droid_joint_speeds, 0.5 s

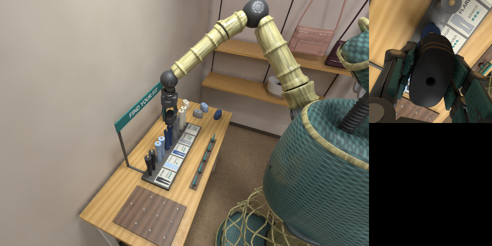R joints 139 24 29 106 -48 -53 122, 728 -172 281, 0 0 -100, -98 -19 0, 45. Torso joints 719. Camera 413 579 963, 21 -71 -67, -95 -32 4

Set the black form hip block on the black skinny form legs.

[-0.10, -0.40, 0.13, -0.19, 0.24, 0.05, 0.54, 0.78, 0.000]
